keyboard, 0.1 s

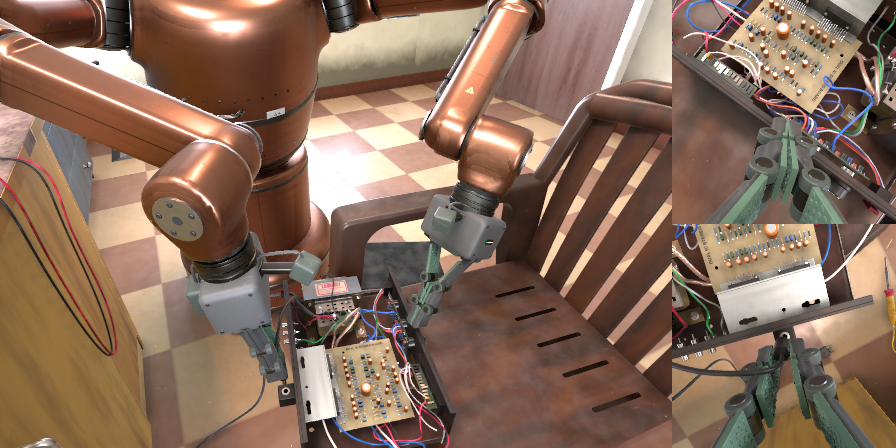R -87 456 318, 15 99 3, 17 0 -98, 14. L 125 476 413, -33 90 -28, -54 6 84, 0. Camera 1006, -1 59 81, 100 1 0

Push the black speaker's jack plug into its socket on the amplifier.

R> f4 x14
